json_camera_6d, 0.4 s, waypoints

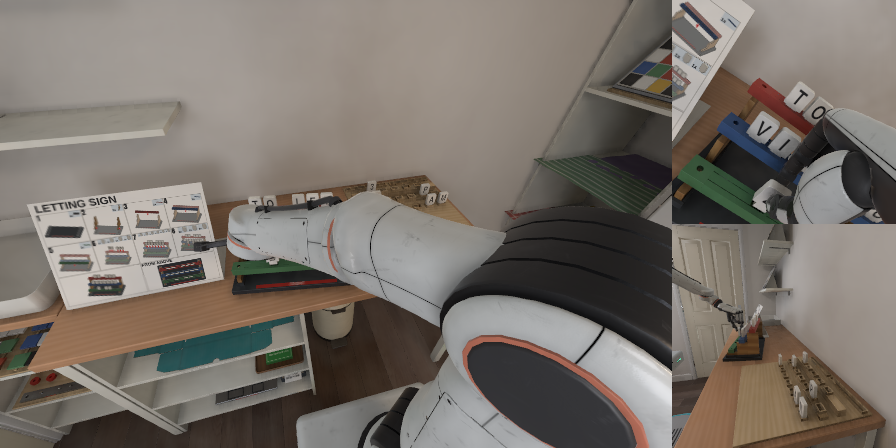R -180 73 737, -2 63 78, -10 -77 63, 0, tips 22 50 177, 23 79 179, 9 63 91, -15 60 82, -31 59 74. Base. Camera 677, 0 -75 -66
{"arm": {"position": [-0.180, 0.073, 0.737], "rotation": [-0.995, 0.064, -0.079, -0.100, -0.773, 0.627], "gripper": 0.000, "thumb": [0.022, 0.050, 0.177], "index": [0.023, 0.079, 0.179], "middle": [0.009, 0.063, 0.091], "ring": [-0.015, 0.060, 0.082], "little": [-0.031, 0.059, 0.074]}, "base": [0.000, 0.000, 0.000]}

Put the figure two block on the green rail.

{"arm": {"position": [-0.180, 0.078, 0.746], "rotation": [-0.996, 0.056, -0.070, -0.087, -0.767, 0.636], "gripper": 0.000, "thumb": [0.023, 0.059, 0.174], "index": [0.024, 0.071, 0.177], "middle": [0.009, 0.063, 0.091], "ring": [-0.014, 0.059, 0.082], "little": [-0.030, 0.058, 0.075]}, "base": [0.000, 0.000, 0.000]}
